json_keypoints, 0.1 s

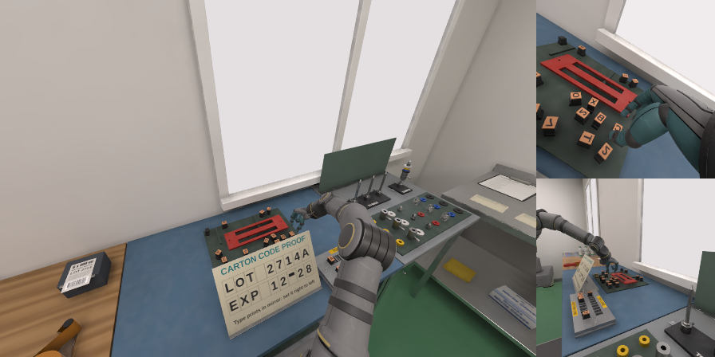R 528 -263 120, -1 32 -95, 100 -2 -2, 17, tips 13 18 104, 13 60 106, 5 37 62. Base. Head -26 31. Camera 20 118 742, 77 -38 -52, -45 -90 0
{"arm": {"points": [529.3, -301.6, 234.1, 509.5, -263.1, 120.7, 546.5, -263.9, 120.0], "thumb": [12.6, 18.4, 104.4], "index": [12.7, 59.5, 105.7], "middle": [5.2, 36.5, 61.9]}, "base": [0.0, 0.0, 0.000], "head": [-0.461, 0.546]}

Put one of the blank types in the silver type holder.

{"arm": {"points": [588.0, -235.0, 226.8, 570.1, -199.1, 112.2, 607.4, -201.6, 111.7], "thumb": [12.7, 18.5, 104.4], "index": [12.6, 58.6, 105.6], "middle": [5.6, 36.6, 62.0]}}
